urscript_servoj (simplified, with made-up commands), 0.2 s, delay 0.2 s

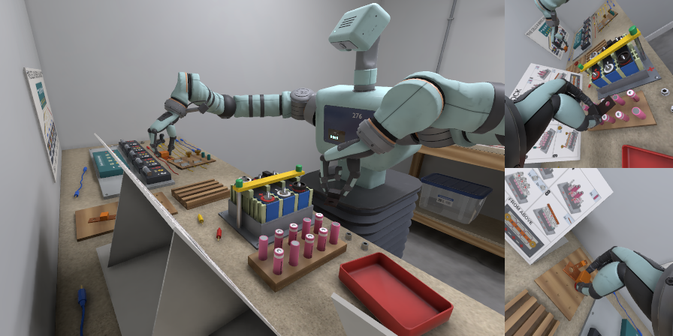R joints 77 57 -45 88 90 -92 63, 633 -218 172, 1 0 -100, 99 14 1, 9, tips 13 25 104, 13 55 105, 5 38 53. L joints 71 90 -49 124 127 -65 7, 429 209 172, 0 -1 -100, -47 88 -1, 10, tips 13 -24 104, 14 -54 105, 6 -38 52. Torso joints 219. Base. Camera 822 482 378, -54 -77 -34, -82 57 2
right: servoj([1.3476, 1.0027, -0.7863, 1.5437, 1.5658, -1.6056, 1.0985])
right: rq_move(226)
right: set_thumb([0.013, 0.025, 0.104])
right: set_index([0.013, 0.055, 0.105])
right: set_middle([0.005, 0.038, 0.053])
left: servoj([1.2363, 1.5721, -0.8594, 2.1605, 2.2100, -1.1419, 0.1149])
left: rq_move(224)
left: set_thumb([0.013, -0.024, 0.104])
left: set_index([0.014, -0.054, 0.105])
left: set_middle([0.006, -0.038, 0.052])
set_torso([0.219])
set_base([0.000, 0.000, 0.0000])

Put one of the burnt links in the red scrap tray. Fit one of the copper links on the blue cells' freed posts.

right: servoj([1.3230, 0.9507, -0.7528, 1.7176, 1.7147, -1.5634, 0.8368])
right: rq_move(255)
right: set_thumb([0.015, 0.039, 0.100])
right: set_index([0.015, 0.042, 0.101])
right: set_middle([0.005, 0.038, 0.054])
left: servoj([1.0307, 1.8760, -0.8762, 2.2063, 2.1219, -0.8692, 0.0901])
left: rq_move(255)
left: set_thumb([0.014, -0.039, 0.099])
left: set_index([0.016, -0.038, 0.099])
left: set_middle([0.006, -0.038, 0.053])
set_base([0.000, 0.000, -0.0002])
